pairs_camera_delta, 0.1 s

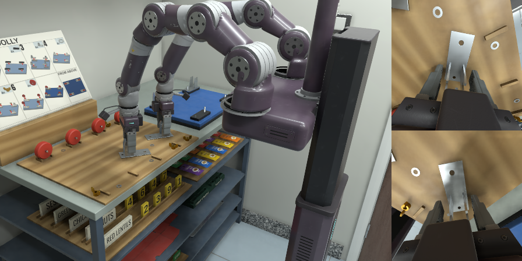R -129 -12 1428, -5 91 42, -41 -40 82, 57. L -236 54 1270, -5 91 41, 37 40 -84, 55. Base. Camera 634, 5 -91 -42

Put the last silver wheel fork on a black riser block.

R: position x=+0 y=+0 z=+0 grip=-28 | L: position x=+0 y=+0 z=+0 grip=-26 | base forward=+0 left=+0 turn_left=+0.0
